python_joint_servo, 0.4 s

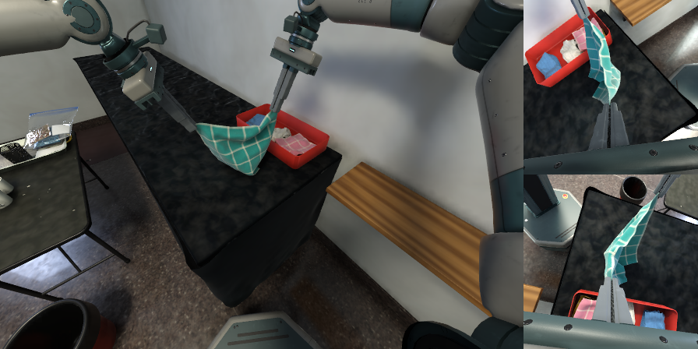R joints 117 25 -112 72 -45 81 90, 680 -104 248, -11 34 -93, 77 62 14, 2. L joints 119 45 -103 108 113 -66 -21, 601 139 249, 19 -38 -90, -98 -16 -14, 2. Torso joints 546. Base. Head -6 46. Camera 136 -7 522, 69 -7 -72, -10 -100 0
right.servo_j([2.044, 0.442, -1.948, 1.254, -0.781, 1.411, 1.566])
right.gripper.move(0.002)
left.servo_j([2.078, 0.778, -1.790, 1.885, 1.967, -1.158, -0.371])
left.gripper.move(0.002)
torso.move(0.546)
base.move(0.000, 0.000, 0.000)
head.move(-0.099, 0.799)

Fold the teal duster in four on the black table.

right.servo_j([2.159, 0.547, -1.978, 1.415, -0.765, 1.298, 1.869])
right.gripper.move(0.000)
left.servo_j([2.110, 0.772, -1.755, 1.823, 2.027, -1.212, -0.433])
left.gripper.move(0.000)
